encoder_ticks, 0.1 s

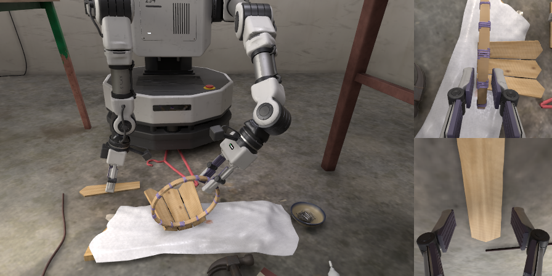R joints 95 -16 97 -84 -15 5, 461 -210 28, 2 -28 -96, 100 9 -1, 70. L joints 90 -4 40 49 -59 -99, 700 67 172, -2 -65 -76, -95 -22 21, 22. Torso joints 39. Camera 1264 -29 567, -89 15 -44, 15 99 3
3130,1871,3148,1087,1881,2101,70,3072,2006,2507,2605,1377,919,22,39

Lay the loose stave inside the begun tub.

3120,1876,3140,1063,1877,2122,70,3073,2006,2509,2606,1378,918,22,39
